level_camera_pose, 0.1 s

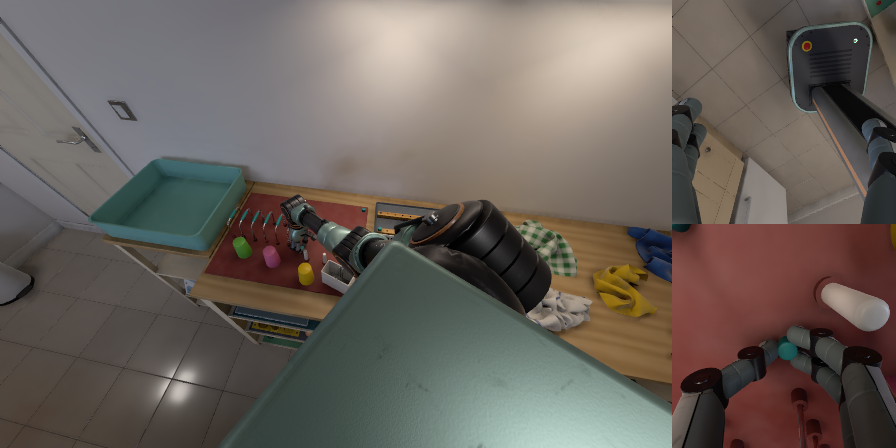R -138 796 525, 0 100 0, -48 0 -88, 7, tips 0 -12 145, 12 11 147, -12 12 147. L -238 734 -216, 6 100 0, 75 -4 66, 126, tips 0 75 145, 12 -74 147, -12 -74 147. Base. Head -50 51. Camera 1682, 0 78 63, 100 0 0
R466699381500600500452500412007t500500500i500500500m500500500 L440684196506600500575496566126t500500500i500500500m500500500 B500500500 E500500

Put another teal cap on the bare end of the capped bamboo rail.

R466699381500600500452500412000t500507497i500494498m500494498 L440684196506600499575496566126
